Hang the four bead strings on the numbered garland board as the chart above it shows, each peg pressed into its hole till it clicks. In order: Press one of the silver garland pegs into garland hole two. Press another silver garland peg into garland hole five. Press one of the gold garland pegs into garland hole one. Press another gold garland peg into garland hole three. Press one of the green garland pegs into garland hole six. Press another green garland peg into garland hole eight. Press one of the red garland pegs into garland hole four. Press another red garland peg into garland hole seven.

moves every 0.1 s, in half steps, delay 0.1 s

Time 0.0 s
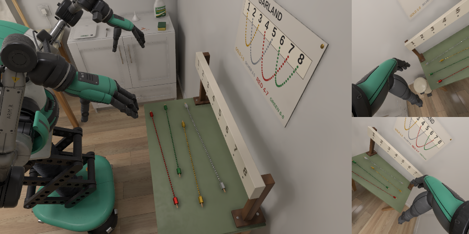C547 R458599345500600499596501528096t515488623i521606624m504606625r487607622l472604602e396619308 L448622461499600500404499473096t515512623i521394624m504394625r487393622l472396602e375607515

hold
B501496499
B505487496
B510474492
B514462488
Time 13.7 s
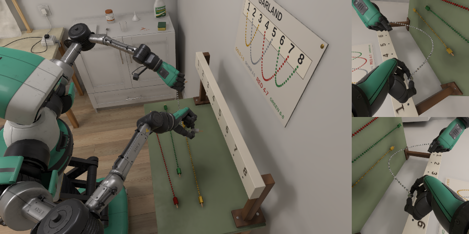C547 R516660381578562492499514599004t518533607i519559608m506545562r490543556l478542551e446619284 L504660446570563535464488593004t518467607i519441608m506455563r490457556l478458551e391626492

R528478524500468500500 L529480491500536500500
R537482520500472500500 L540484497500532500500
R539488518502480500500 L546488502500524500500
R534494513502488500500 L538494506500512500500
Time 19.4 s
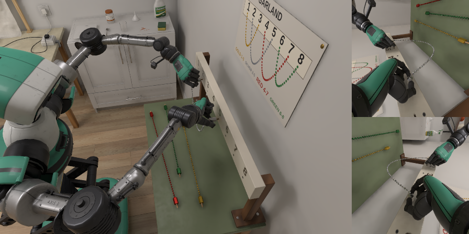C547 R532657388577563509478513597004t519533606i518559608m506545562r490543556l478542551e452625294 L520656446577561516489489599004t517467607i519441608m506454562r490457556l478458551e404628487

R513502501 L511500504
R515502501 L513500503
R513502501 L511500504
R512500499 L511500504
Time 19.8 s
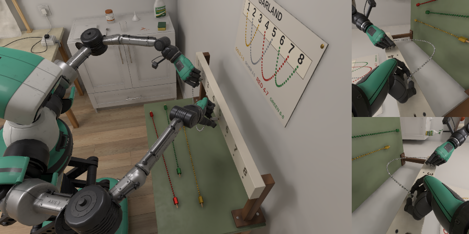C547 R533657388577563509478513597004t519533606i518559608m506545562r490543556l478542551e453626294 L522656446577561516489489599004t518467607i519441608m506454562r490457556l478458551e405628486

R515502501 L515500505
R518502500 L518502506
R521502501 L520502506
R523502501 L522502507
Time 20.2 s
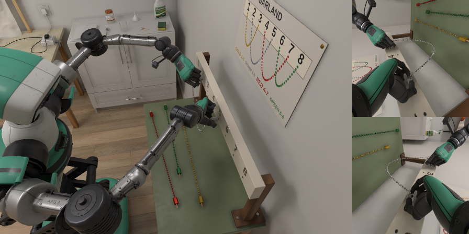C547 R533657388577563509478514597004t519533606i518559608m506545562r490543556l478542551e453626295 L522656446577561516489489599004t519467607i519441608m506454562r490457556l478458551e406629486

R527502500 L525504509
R527504500 L525504509
R527504500 L524504507
R525504500 L522504505
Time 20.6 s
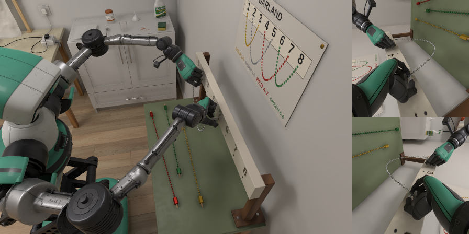C547 R535656389577563509478513597004t520533606i518559607m506545562r490543556l478542551e454627297 L524656447578561516489489599004t520467606i519441608m506454562r490457556l478458551e408629485

R525504500 L520504506
hold
hold
hold
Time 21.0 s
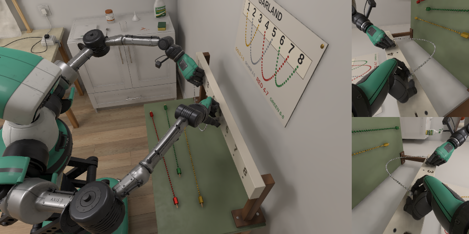C547 R537656389577563509478514597004t520533606i518559607m506545562r490543556l478542551e454627297 L525656447578561516489489599004t520467606i518441608m506454562r490457556l478458551e409629484

hold
hold
hold
hold
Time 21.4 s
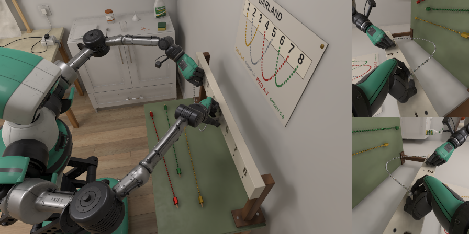C547 R537656389577563509478514597004t520533606i518559607m506545562r490543556l478542551e454627297 L525656447578561516489489599004t520467606i518441608m506454562r490457556l478458551e409629484

hold
hold
hold
hold
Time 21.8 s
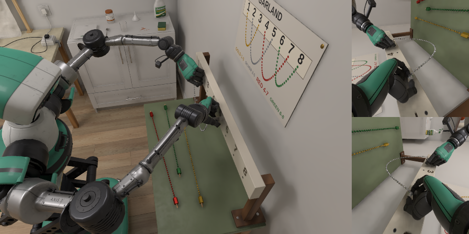C547 R537656389577563509478514597004t520533606i518559607m506545562r490543556l478542551e454627297 L525656447578561516489489599004t520467606i518441608m506454562r490457556l478458551e409629484

hold
Lt498483490i504518488
hold
R514504497t500509496i502491496 Lt499491496i502510495
R510504498t500501500i500499500 L509504504t501500500i500501500
R507504496t500499500i500501500 L507504505t500501500i500499500
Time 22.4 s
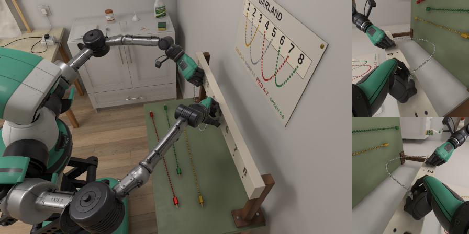C547 R537656389578562509478513597004t521533606i519559608m506545562r490543556l478542551e454627297 L525656447578561516489489599004t520467606i518441608m506454562r490457556l478458551e408629484

R503504497t500498500i500502500 L505504503t500502500i500498500
R491502496t500497501i500502500 L492502500t500503500i500498500
R470496497t500496500i500502500 L471496498t500503500i500498500e476490512
R449496491498504500500t498494500i498508500m500499504r500498504l500499503e483476469 L451498493500498500500t499507501i499492499m500501504r500502503l500502502e461486519
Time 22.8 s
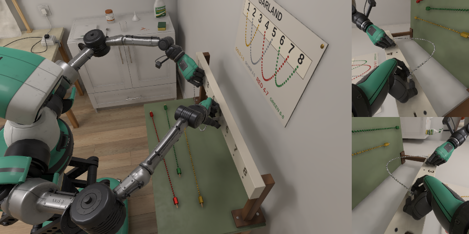C547 R535657388577563509478513597009t520530607i518562608m506545562r490543556l478542551e453626295 L524656447577561516489489599009t520470606i518438608m506454562r490457556l478458551e406628486

R432502479498508500500i499507500m500499506r500499504e471468453 L433502485500494500500t498505501i499492499m500501506r500501503l501503503
R429516467500516500500t498497500r500498507l501498506e465468446 L430516479500484500500t498503500i499495499r500502507l501502505
R439536459500528500500i500501500m500500506r500500504 L439534477500472502500t498500500m500500506l500500504
R451546456500534500500t499500500m500500505r500500503l500500503 L452546478500466502500i500501500m500500505r500500504l500501503
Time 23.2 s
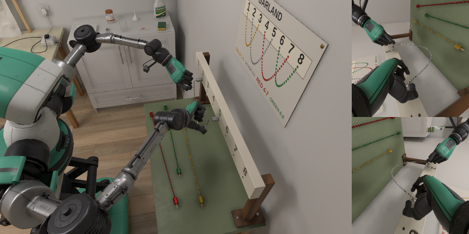C547 R521660381578562499490514599017t518525606i517569608m506544569r490541562l479539557e447620285 L510660444575561525477488597017t518475607i517431607m506455569r490459563l479461556e395625490

R461548456500538500500m500499505r500500502l500500502 L459550481500464502500t499500500m500501505r500500502l500500502e483498506
R468546458500538500500r500500502 L463548482500464500500m500501503r500500502e499514504
R470544460500538500500 L467546483500464500500l501500502
R472544459500538500500m500500501r500500501l501500501 L470544484500462500500m500500501l500500502
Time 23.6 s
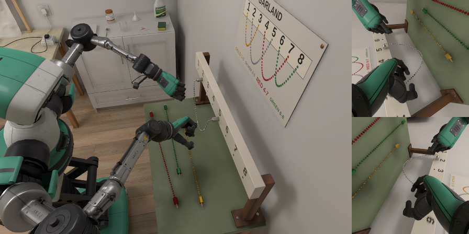C547 R513671371575562478517514598016t517525606i517569608m506543574r490541565l478539558e444620280 L501671441565562544453488587016t517475607i517432607m506457574r490459565l479461558e393626491

R477544460500540500500r500499501 L474544485500462500500r500501501
R483544461498540500500e508504508 L480544486500464500500
R489544461498538500500r500499501e512506516 L485544487500464500500
R498544464498538498500e515506519 L491544488500464500500
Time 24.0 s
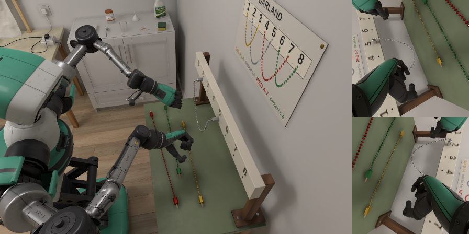C547 R509680362566562457544514589016t517525606i517569608m506543574r490540566l479539559e446623281 L496681439551562560431487571016t517475607i517432607m506456574r490460566l478461560e401626488

R507542466500538498500 L500542490500464498500
R511544467500538500500 L505544493500462500500
R515538468500536500500 L511538493500462500500
R517538467498536500500 L512538491500464500500
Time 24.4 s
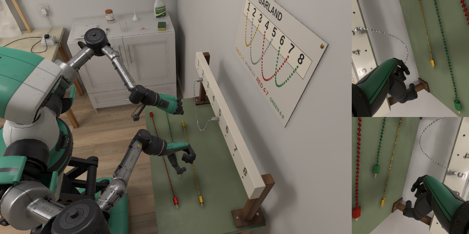C547 R510689354553561441567514573016t517525606i517569608m506543574r490540566l479539559e450626286 L496689438532562572414487550016t517475607i517432607m506456574r490460566l478461560e413627480

R519538465498538500500 L512536491500464500500e556506450
R519536465498538500500e517518531 L515536493500464500500
R519536465500538500500e514514527 L517536494500464500500
R521536466500536498500 L519536494500464500500
